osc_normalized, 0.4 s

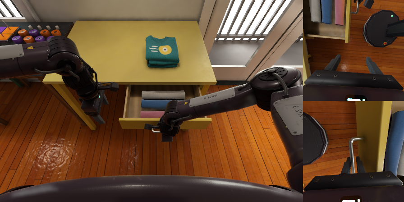R 417 -69 693, 29 0 -96, 96 1 29, 16. L 419 198 902, 0 -7 -100, -100 0 0, 80. Base. Head 0 56. Camera 126 1 1419, 56 0 -83, 0 -100 0

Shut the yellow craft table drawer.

[0.260, 0.002, -0.005, -0.009, -0.085, 0.000, 0.72, 0.000, 0.000, 0.000, 0.000, 0.000, 0.000, -0.45, 0.000, 0.000, 0.000, 0.000, 0.000]
